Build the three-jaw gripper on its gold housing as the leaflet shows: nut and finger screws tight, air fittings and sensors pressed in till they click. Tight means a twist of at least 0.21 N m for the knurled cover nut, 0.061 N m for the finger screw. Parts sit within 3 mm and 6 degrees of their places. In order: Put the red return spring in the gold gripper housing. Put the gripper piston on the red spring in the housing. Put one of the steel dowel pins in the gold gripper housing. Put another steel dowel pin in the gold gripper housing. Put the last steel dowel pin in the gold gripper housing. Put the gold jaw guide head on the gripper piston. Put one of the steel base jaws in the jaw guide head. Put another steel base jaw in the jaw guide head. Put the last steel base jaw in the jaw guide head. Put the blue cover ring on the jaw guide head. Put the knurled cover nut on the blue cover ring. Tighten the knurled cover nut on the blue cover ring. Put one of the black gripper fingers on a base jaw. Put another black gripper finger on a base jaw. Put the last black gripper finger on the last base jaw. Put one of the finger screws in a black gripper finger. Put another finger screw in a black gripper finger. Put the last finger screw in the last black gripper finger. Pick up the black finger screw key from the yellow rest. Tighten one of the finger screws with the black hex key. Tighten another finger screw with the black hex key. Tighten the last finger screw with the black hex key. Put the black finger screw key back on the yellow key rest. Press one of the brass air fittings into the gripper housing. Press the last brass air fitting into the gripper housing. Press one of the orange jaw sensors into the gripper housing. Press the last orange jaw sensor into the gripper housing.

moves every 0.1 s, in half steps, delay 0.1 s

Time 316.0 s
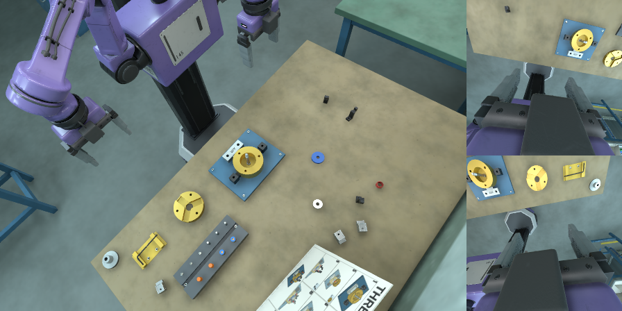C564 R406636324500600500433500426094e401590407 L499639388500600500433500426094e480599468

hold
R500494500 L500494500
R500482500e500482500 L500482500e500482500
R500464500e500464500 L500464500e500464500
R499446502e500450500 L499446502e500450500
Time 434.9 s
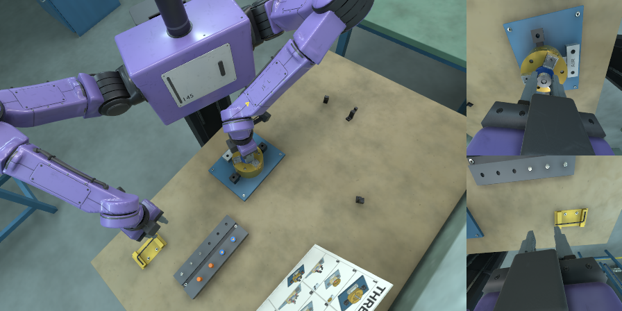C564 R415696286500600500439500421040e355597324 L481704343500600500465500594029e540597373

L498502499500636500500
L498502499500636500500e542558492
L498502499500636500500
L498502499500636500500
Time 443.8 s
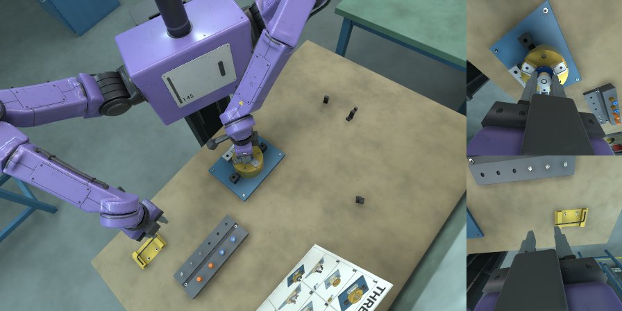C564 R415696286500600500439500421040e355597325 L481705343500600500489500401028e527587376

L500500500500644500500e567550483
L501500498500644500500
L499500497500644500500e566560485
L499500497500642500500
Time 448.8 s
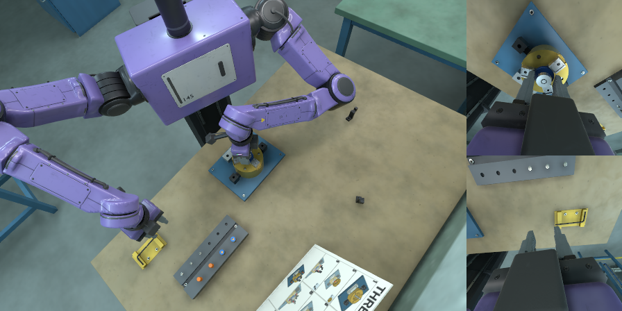C564 R415696286500600500439500421040e355597325 L481705343500600500506500400039e553676378

L500500500499366502500
L500500500502366501500e517460490
L501498498502364501500
L500498500502364501500e513458492
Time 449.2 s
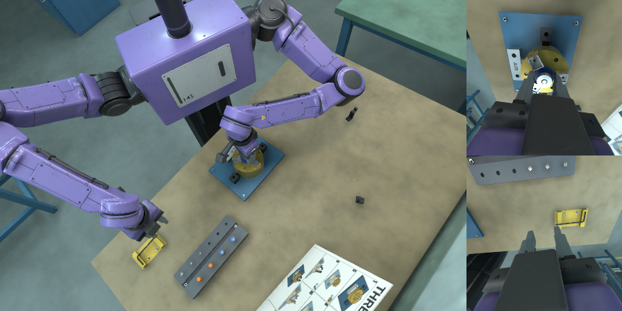C564 R415696286500600500439500421040e355598325 L481705343500600500578500438039e556668376

L500498500500364500500
L502500501500366500500e509462494
L502500501500366500500
L500500500500364500500e506462492
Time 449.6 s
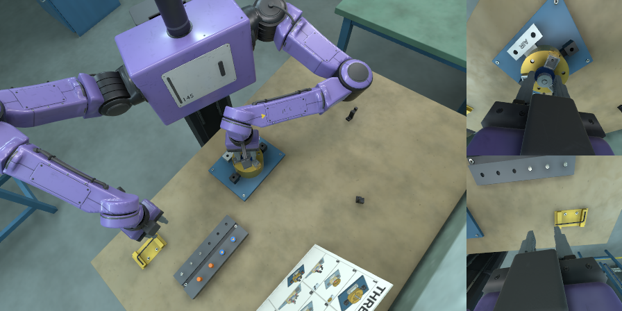C564 R415696286500600500439500421040e355597325 L481705343500600500599500517039e558660374

L500500500500364500500
L500500500502364501500e505458493
L502498501502366501500e503460495
L502498501502366501500
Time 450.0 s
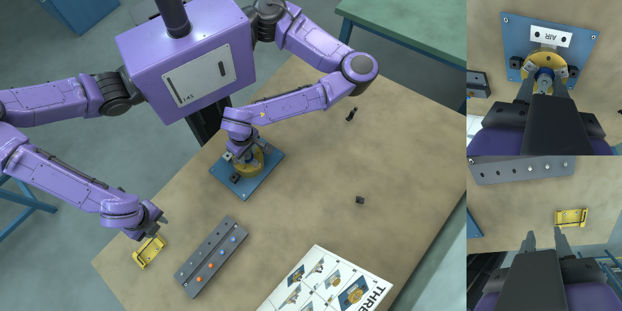C564 R415696286500600500439500421040e355597325 L481705343499600500553500585039e559652373

L500500500500366500500e502458494
L500500500500364500500e497458493
L499500502500364500500
L499498502502364501500e499456494
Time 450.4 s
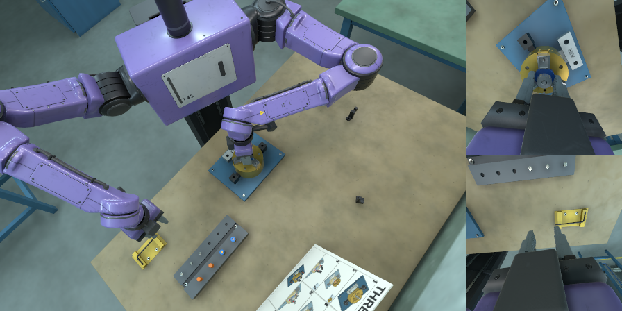C564 R415696286500600500439500421040e355597324 L481705343500600499472501596039e560644372

L500500500502364501500e499458497
L500498500502364501500e495462497
L500498500502366501500e497460498
L500500500500366500500e491458496
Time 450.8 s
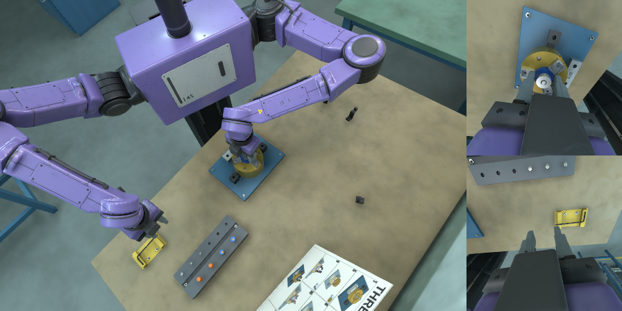C564 R415696286500600500439500421040e355597325 L481705343500600500414500552039e559639372

L500500500500366500500e492458497
L499502502500364500500
L499498502502364501500e493458500
L500498500502364501500
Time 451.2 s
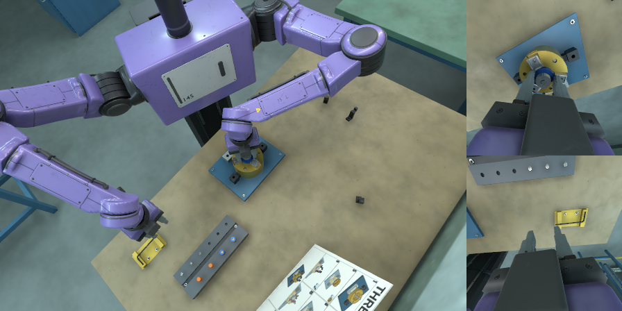C564 R415696286500600500439500421040e355597325 L481705343500600500404500471039e558631371

L500498500500372500500e490462500
L500500500500412500500
L502500501500456500500
hold
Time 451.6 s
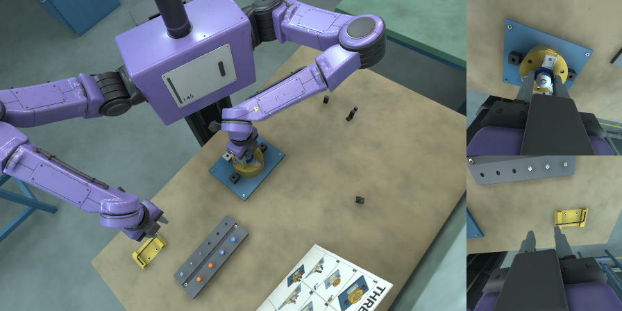C564 R415696286500600500439500421040e355597325 L481705343500600500446500416039e555623371

hold
L500500500
L500500500500502500461
hold
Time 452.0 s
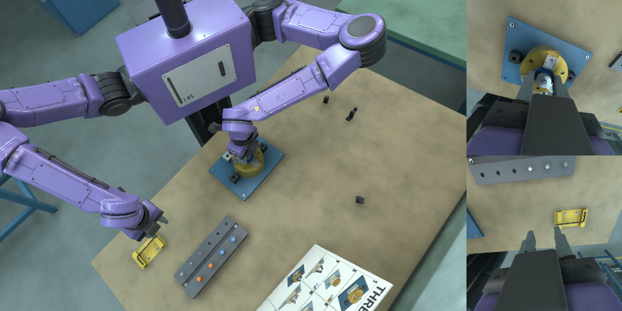C564 R415696286500600500439500421040e355597325 L481705343500600500446500416030e555623371

L500500500500500500500
hold
L498500499500508500500
L498500499500546500500
L498500499500590500500e510532500
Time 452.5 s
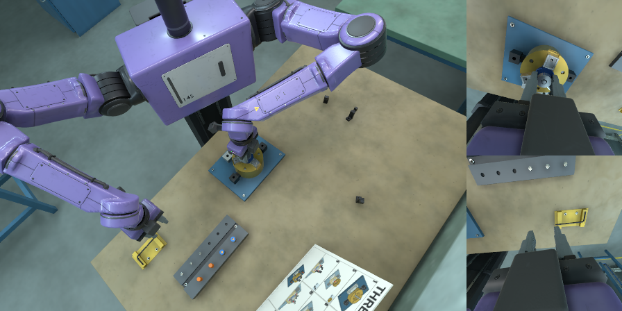C564 R415696286500600500439500421040e355597325 L481705343500600500445500416028e555623371

L498500499500620500500
L498500499500630500500e516548501
L498500499500634500500
L498500499500634500500e509546501
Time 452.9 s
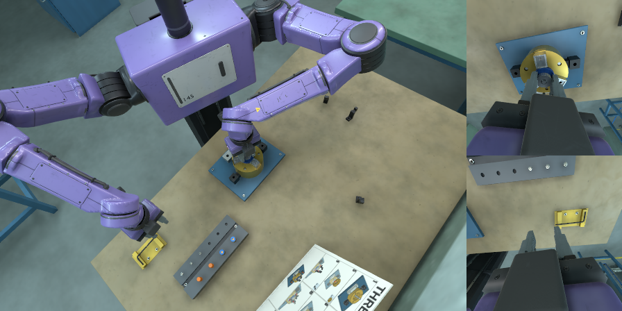C564 R415696286500600500439500421040e355597325 L481705343500600500407500464028e557629371

L498500499500634500500e512548504
L498500499499634502500
L498500499499634502500e508548503
L498500499499634502500
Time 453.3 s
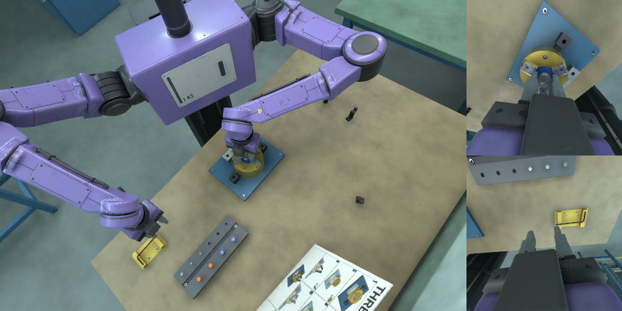C564 R415696286500600500439500421040e355597324 L481705343500600500415500553028e559639372

L498500499500634500500e502548504
L498500499500634500500
L498500499500634500500e499548504
L498500499499634502500
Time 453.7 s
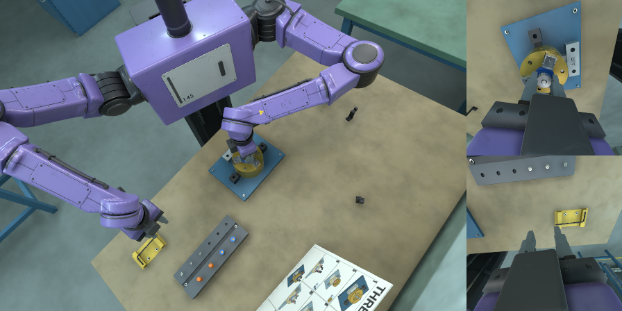C564 R415696286500600500439500421040e355597324 L481705343500600500472500596028e559645372

L498500499499634502500e500544507
L497500501500634500500e497544505
L497500501500634500500
L497500501500634500500e494544505
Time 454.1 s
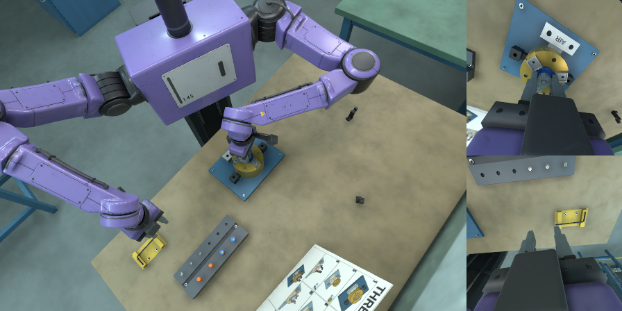C564 R415696286500600500439500421040e355597325 L481705343500600500560500580028e559654373

L497500501500634500500
L497500501500632500500e493546507
L497500501500632500500
L497500501500626500500e490544508
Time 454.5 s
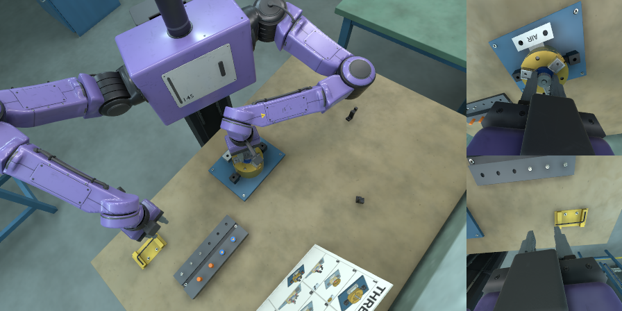C564 R415696286500600500439500421040e355597325 L481705343500600500600500510028e558661374

L497500501500588500500
hold
hold
hold
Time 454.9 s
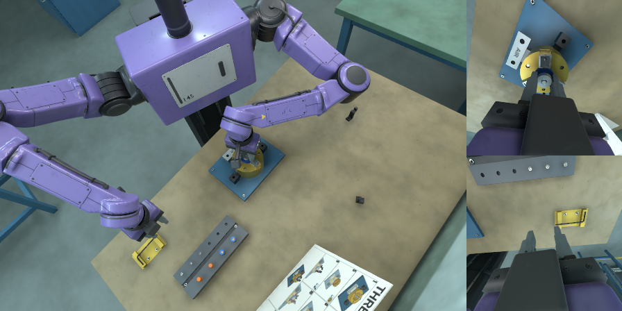C564 R415696286500600500439500421040e355597325 L481705343500600500593500463028e557665375

hold
L497500501500516500500
L497500501500532500500
L497500501500544500500e497520505
